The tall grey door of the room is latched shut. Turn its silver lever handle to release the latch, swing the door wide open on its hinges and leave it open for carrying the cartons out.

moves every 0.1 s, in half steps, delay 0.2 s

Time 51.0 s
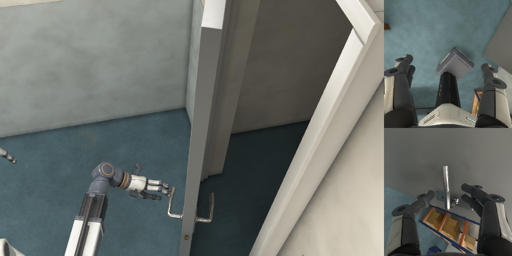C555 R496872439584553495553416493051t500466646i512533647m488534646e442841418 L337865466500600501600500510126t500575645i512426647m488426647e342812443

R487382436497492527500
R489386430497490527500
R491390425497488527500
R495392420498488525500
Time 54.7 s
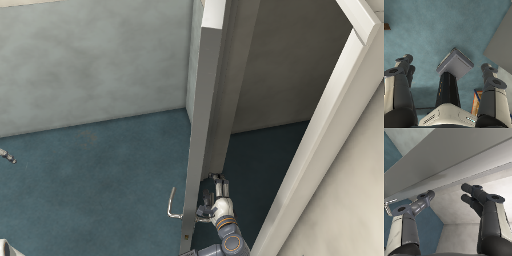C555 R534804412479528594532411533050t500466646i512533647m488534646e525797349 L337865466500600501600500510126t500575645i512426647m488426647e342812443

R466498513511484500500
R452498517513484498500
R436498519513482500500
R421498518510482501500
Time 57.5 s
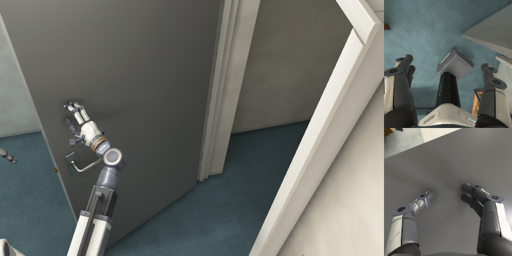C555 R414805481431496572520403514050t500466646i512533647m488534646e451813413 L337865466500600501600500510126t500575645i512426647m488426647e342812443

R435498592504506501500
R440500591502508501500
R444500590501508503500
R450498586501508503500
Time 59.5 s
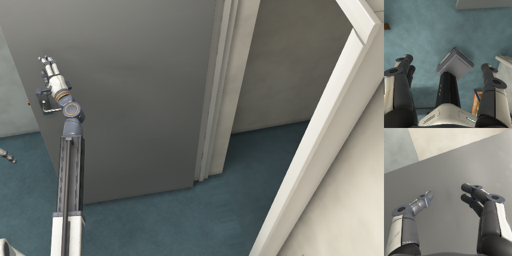C555 R386806533446491583524403506050t500466646i512533647m488533647e421816457 L337865466500600501600500510126t500575645i512426647m488426647e342812443

R544506442500506500500
R534504453500506500500
R525502466
R512500483
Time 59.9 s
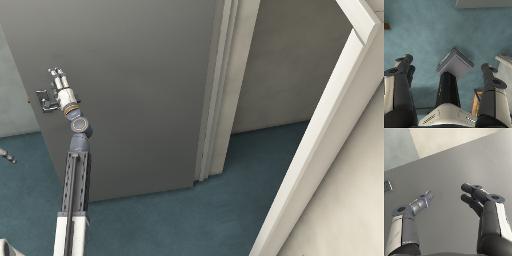C555 R397808521449491586525403505050t500466646i512533647m488533647e428818444 L337865466500600501600500510126t500575645i512426647m488426647e342812443

R505498493
hold
hold
hold
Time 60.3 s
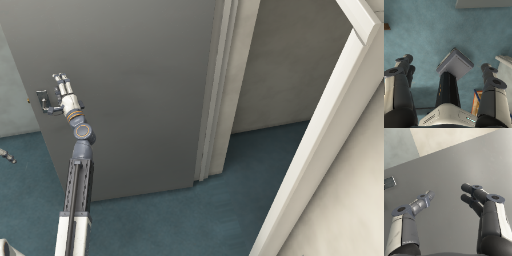C555 R400809517451491587525403504050t500466646i512533647m488533647e430818439 L337865466500600501600500510126t500575645i512426647m488426647e342812443

hold
hold
hold
hold
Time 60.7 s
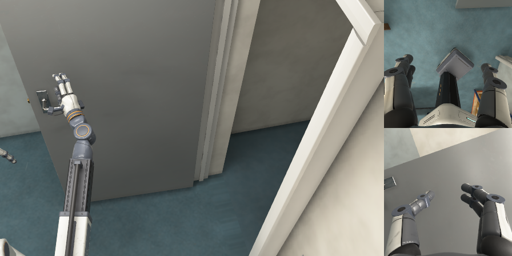C555 R400809517451491587525403504050t500466646i512533647m488533647e430818439 L337865466500600501600500510126t500575645i512426647m488426647e342812443

hold
hold
hold
hold
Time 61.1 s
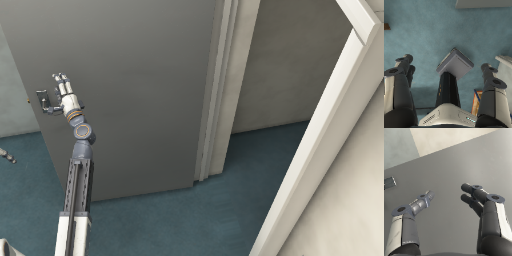C555 R400809517451491587525403504050t500466646i512533647m488533647e430818439 L337865466500600501600500510126t500575645i512426647m488426647e342812443

done
